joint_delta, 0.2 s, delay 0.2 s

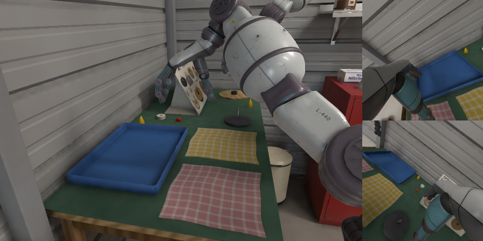R joints 19 120 -26 130 58 -26 64, 516 -467 1069, 0 0 -100, 100 0 0, 119, tips 21 -14 152, 30 130 154, 6 130 155. L joints 70 16 -46 105 23 -104 50, 735 -28 1079, 0 0 -100, -100 0 0, 119, tips 22 14 152, 30 -130 154, 6 -130 154. Torso joints 516. Base. Camera 682 669 1290, 9 -92 -38, -100 -9 -3

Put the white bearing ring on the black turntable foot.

R503500499503497498503500i500500500 L500501501502501499500500 B511471536
